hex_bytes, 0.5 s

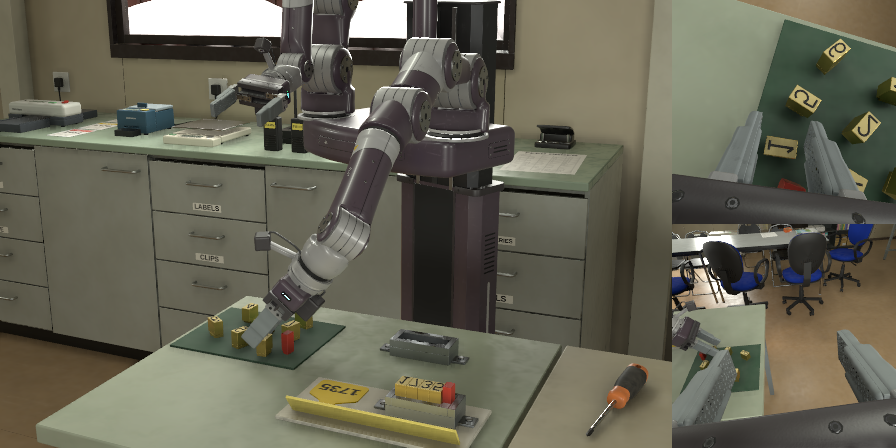R -192 252 1741, -46 29 -84, -89 -12 44, 94. L -129 541 1339, -60 77 22, 34 0 94, 41. Base. Camera 578, 0 26 96, 100 1 0

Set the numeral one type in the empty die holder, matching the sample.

80080080080080080000081C7FE7E3800800800FD1800800800
